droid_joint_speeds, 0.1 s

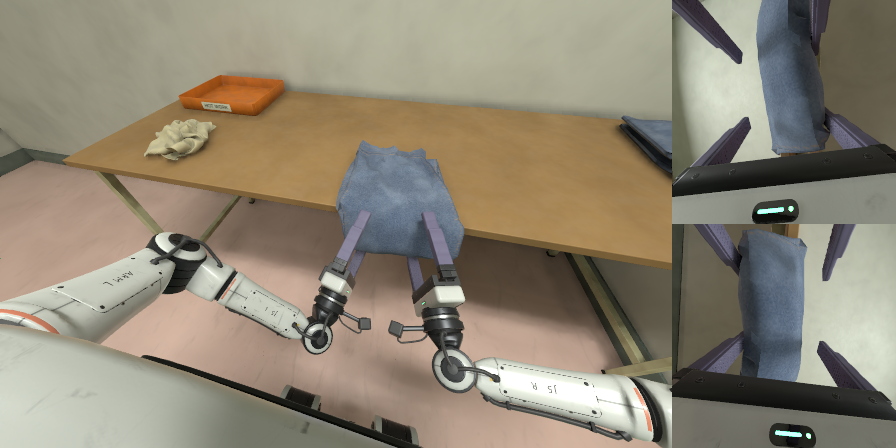R joints 51 39 -108 112 -63 -77 26, 510 -78 787, 95 28 15, -15 -4 99, 128. L joints 52 23 -117 95 -67 -93 33, 508 43 773, 91 -22 34, 33 -8 -94, 128. Torso joints 218. Base. Head 15 48. Camera 146 20 1185, 65 17 -74, 26 -97 0

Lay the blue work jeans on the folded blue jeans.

[-0.06, 0.01, -0.01, 0.05, -0.16, -0.10, 0.01, 0.00, -0.02, 0.09, -0.01, 0.33, -0.03, -0.09, -0.21, 0.00, -0.001, 0.000, 0.000, 0.00, 0.00, 0.00]
